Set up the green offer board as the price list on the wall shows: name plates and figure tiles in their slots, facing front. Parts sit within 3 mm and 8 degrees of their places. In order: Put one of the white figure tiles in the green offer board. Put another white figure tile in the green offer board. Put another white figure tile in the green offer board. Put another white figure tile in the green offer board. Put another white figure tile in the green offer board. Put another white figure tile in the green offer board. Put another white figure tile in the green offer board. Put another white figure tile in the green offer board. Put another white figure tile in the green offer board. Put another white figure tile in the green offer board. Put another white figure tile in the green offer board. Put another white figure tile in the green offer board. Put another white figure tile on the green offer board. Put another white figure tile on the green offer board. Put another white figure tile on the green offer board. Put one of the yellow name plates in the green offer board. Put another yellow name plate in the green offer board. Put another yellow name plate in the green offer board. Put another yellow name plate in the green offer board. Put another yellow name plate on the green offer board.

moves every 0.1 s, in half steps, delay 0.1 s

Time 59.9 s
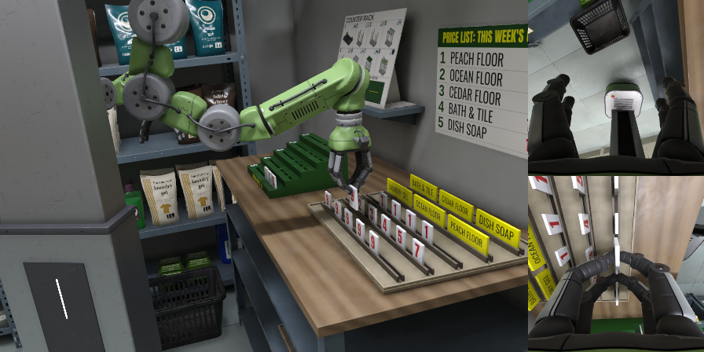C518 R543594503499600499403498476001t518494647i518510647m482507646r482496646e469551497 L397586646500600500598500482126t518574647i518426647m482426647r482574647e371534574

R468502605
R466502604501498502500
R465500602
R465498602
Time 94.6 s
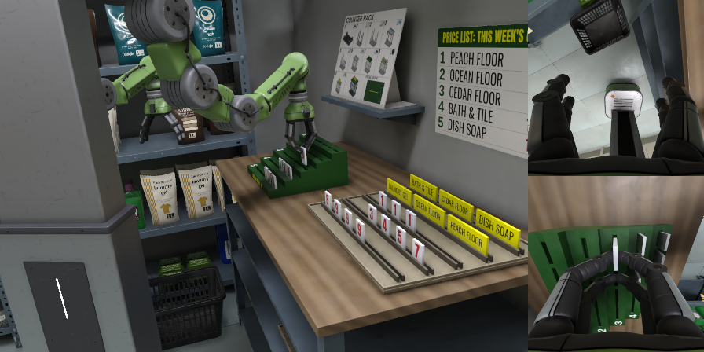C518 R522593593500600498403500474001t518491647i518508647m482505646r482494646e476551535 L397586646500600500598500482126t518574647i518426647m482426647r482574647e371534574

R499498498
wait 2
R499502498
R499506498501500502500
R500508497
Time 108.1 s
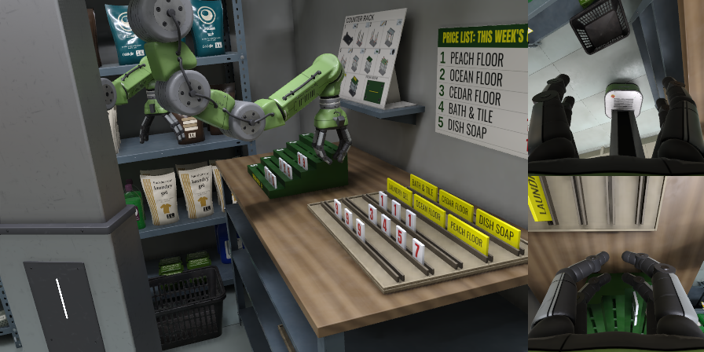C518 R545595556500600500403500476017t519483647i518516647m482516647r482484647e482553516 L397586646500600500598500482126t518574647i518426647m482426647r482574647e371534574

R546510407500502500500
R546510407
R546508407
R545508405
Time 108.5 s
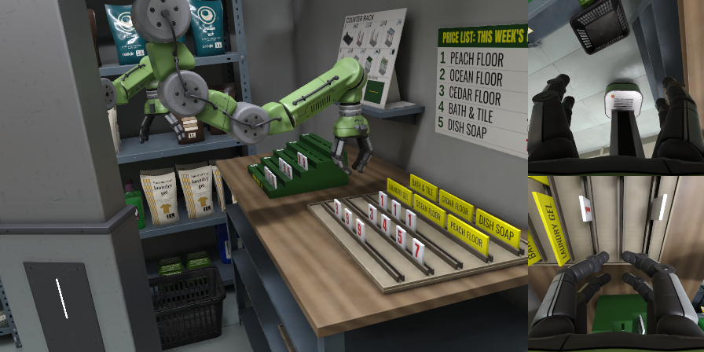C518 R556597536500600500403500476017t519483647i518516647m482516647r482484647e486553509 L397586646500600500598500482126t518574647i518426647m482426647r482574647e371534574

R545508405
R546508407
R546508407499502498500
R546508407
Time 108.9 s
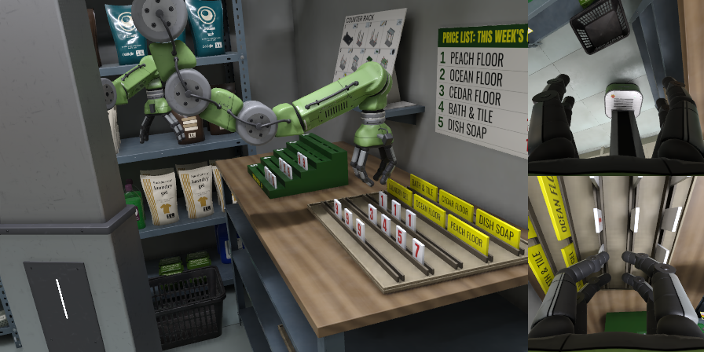C518 R566600516500600500403500476017t519483647i518516647m482516647r482484647e493551502 L397586646500600500598500482126t518574647i518426647m482426647r482574647e371534574

R544506411
R538506420
R528510440
R516512461
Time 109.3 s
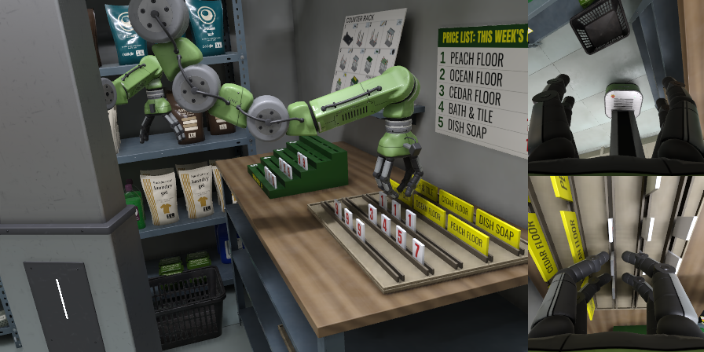C518 R576602498499600500403499477017t519483647i518516647m482516647r482484647e500548496 L397586646500600500598500482126t518574647i518426647m482426647r482574647e371534574

R508508480
R500504493
hold
hold
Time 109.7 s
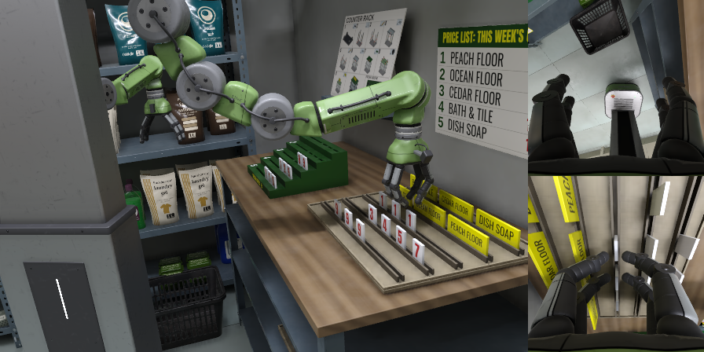C518 R577604495500600500403500477017t519483647i518516647m482516647r482484647e500548495 L397586646500600500598500482126t518574647i518426647m482426647r482574647e371534574

R499498498502500499500
hold
hold
R497504500
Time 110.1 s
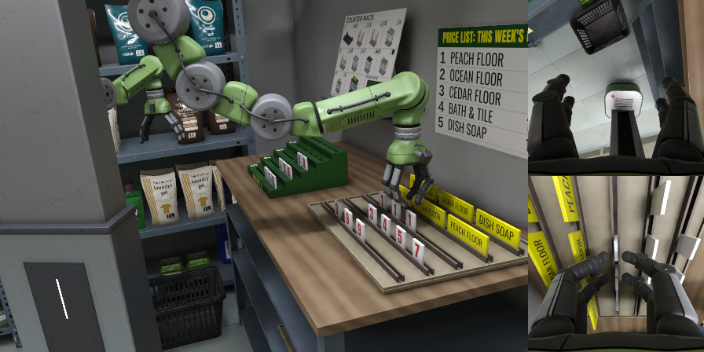C518 R578604495500600500403500477017t519483647i518516647m482516647r482484647e500548495 L397586646500600500598500482126t518574647i518426647m482426647r482574647e371534574

R496514501
R497526500
R497532500t500504500i500497500m500497500r500503500
R497526500t500506500i500495500m500495500r500505500
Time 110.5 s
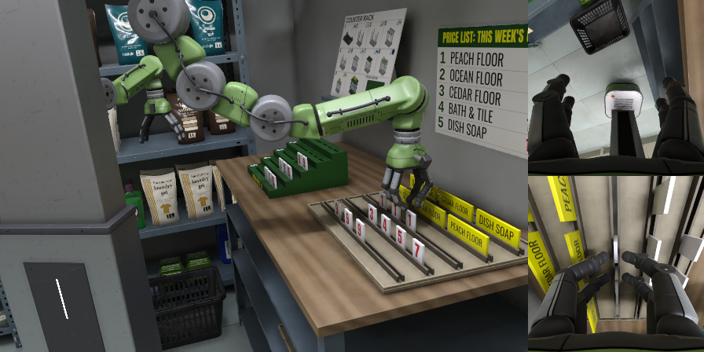C518 R577608495500600500403500477017t519483647i518516647m482516647r482484647e500549495 L397586646500600500598500482126t518574647i518426647m482426647r482574647e371534574

R497516500i500495500r500505500
R499508498t500506500i500495500m500495500r500506500
Rt500506500i500495500m500495500r500506500
Rt500506500i500495500m500495500r500506500
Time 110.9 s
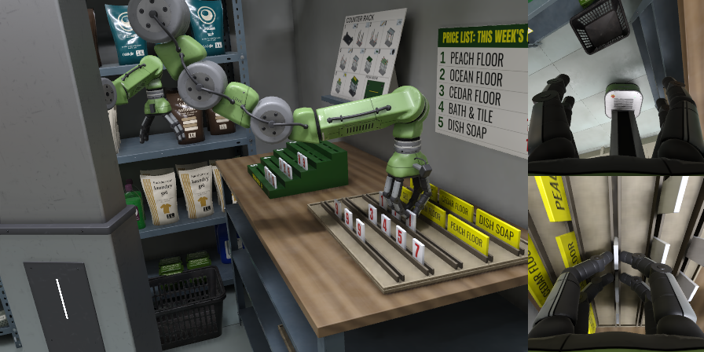C518 R578612495500600500403500477005t519490647i518511647m482511647r482490647e500549495 L397586646500600500598500482126t518574647i518426647m482426647r482574647e371534574

Rt500500499i500499500m500495500r500505500
Rt500503498i500496498m500499499r500502499
Rt500507497i500490496m500494497r500507497
Rt500511495i500486493m500488494r500512493
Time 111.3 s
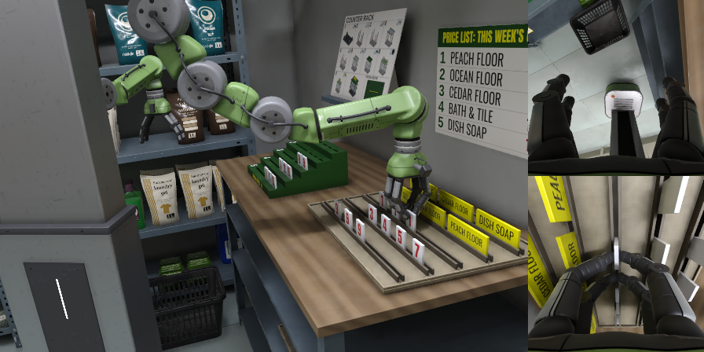C518 R578612495500600500403500477003t519491647i518510647m482508647r482494647e500549495 L397586646500600500598500482126t518574647i518426647m482426647r482574647e371534574

R497496500t500513494i500483492m500486493r500514492
R496488498t500512495
R496480498t500511495
R499466498500502500500r500513494
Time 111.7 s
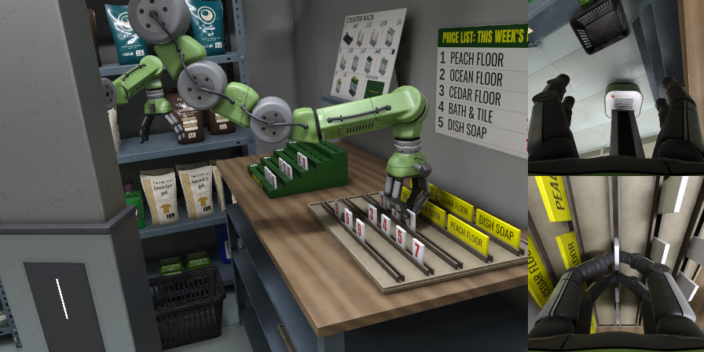C518 R577611495500600500403500477001t519493647i518510647m482506646r482495645e500549495 L397586646500600500598500482126t518574647i518426647m482426647r482574647e371534574

R499458498
R497468500
hold
hold
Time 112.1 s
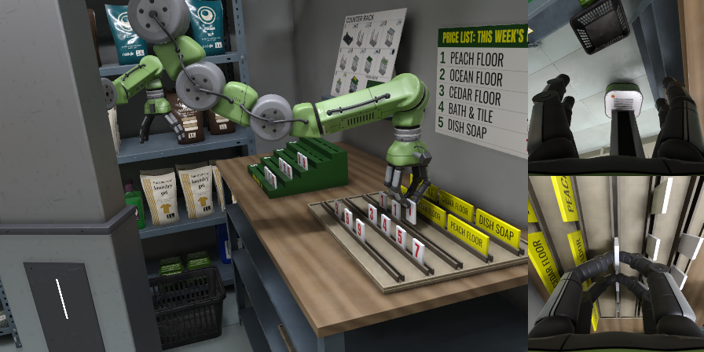C518 R577605495500600500402500478001t519493647i518510647m482506646r482495646e500548495 L397586646500600500598500482126t518574647i518426647m482426647r482574647e371534574

hold
R497474502
R491448509500498500500
R481430529
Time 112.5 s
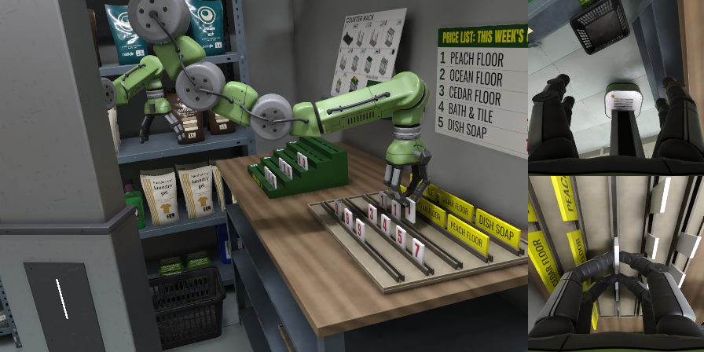C518 R577601496500600500403500478001t519493647i518510647m482506646r482495646e500547495 L397586646500600500598500482126t518574647i518426647m482426647r482574647e371534574

R470426551
R461434573
R454450586
R449464594500498503500
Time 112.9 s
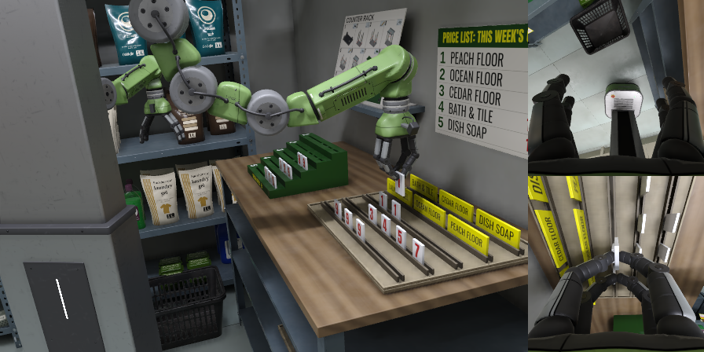C518 R571587508501600500403501477001t519493647i518510647m482506646r482495646e495545501 L397586646500600500598500482126t518574647i518426647m482426647r482574647e371534574

R449474596
R449478596
R447480598
R447480598
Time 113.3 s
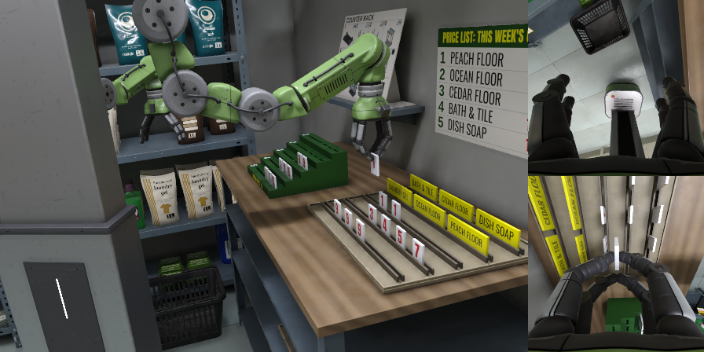C518 R560582529500600499403500476001t519493647i518510647m482506646r482495646e489544509 L397586646500600500598500482126t518574647i518426647m482426647r482574647e371534574

R447478598
R447478598501498502500
R449480596
R448480595
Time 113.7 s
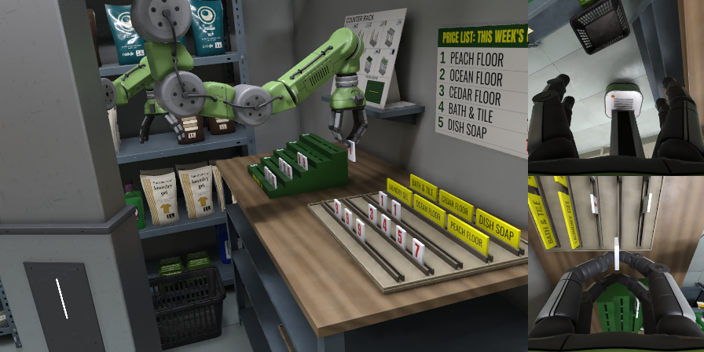C518 R549578550500600499403500475001t519493647i518510647m482506646r482495646e485542517 L397586646500600500598500482126t518574647i518426647m482426647r482574647e371534574

R448478595
R449478596
R449478596501498502500
R446480596
